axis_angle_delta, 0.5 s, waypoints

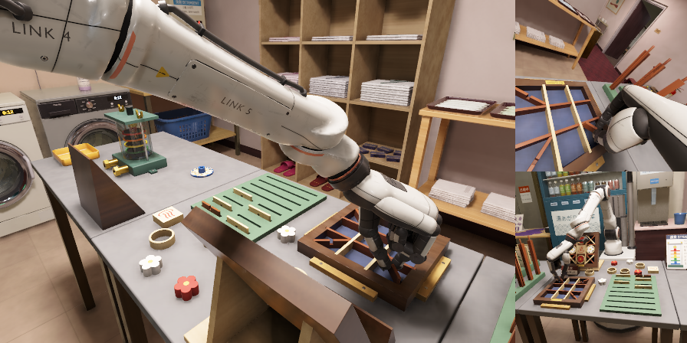R 706 -183 48, 5 -7 -100, 63 -77 9, 0, tips 22 56 176, 24 77 178, 9 64 89, -14 61 80, -31 59 72. Base. Camera 237 -324 416, 64 65 -40, 71 -71 -2

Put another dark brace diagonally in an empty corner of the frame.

position: -0.1 0.1 -2.1; rotation: 0.74 -0.68 0.01 0.4; gripper: 0.0; thumb: 0.4 2.8 -1.1; index: 0.6 -2.9 -1.3; middle: 0.0 -0.1 0.0; ring: -0.1 0.1 0.0; little: 0.1 0.0 0.1
base: 0.0 0.0 0.0
